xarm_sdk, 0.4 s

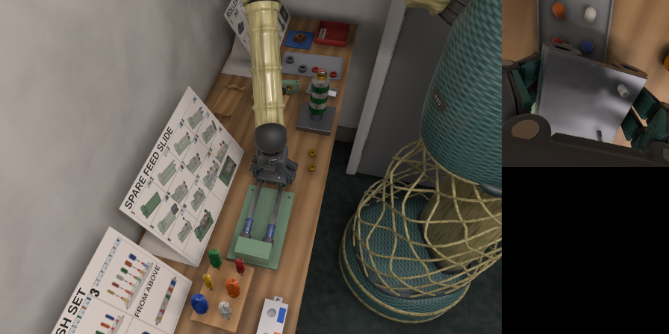R 598 -46 38, -6 -17 -98, -93 36 0, 98. Base. Camera 694 617 1021, -2 -58 -82, -99 11 -5
arm.set_servo_cartesian([597.6, -46.1, 37.8, -179.9, -10.5, -111.2])
arm.set_gripper_position(743)
base.move(0.0, 0.0, 0.0)

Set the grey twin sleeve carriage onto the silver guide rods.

arm.set_servo_cartesian([600.0, -37.5, 40.0, -179.8, -10.4, -111.2])
arm.set_gripper_position(668)
